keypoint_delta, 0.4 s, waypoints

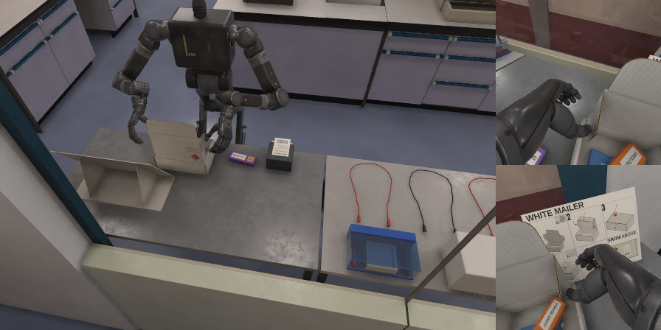R -470 1058 1078, 51 71 -48, -69 0 -73, 55, tips 15 11 124, 21 81 125, 4 81 126, -12 82 121, -27 84 109. L -184 1055 1023, -65 71 -27, -38 0 93, 58, tips 15 -8 124, 21 -81 126, 4 -81 125, -12 -82 122, -28 -84 109. Base. Camera 1236, -1 76 65, 100 2 0

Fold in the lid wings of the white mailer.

R510500469513499563549500528t501499501i500500500r500500500l500499500 L480501474512498555463499552t501498500i500500500m500500500r500500500l500500500 B500500500
